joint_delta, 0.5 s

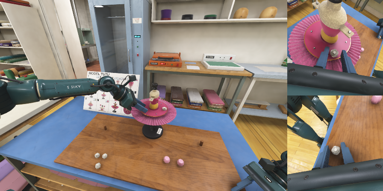R joints 73 60 -100 86 -47 75 -110, 383 -240 27, -38 64 -67, 86 51 0, 30. L joints 103 57 -107 99 -62 38 -30, 549 165 208, 38 -64 -66, -86 -51 0, 32. Torso joints 393. Base. Camera 116 28 528, 83 27 -49, 30 -95 0

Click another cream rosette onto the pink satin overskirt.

R501502500503499501503470 L464570568477620679255510 B500500500
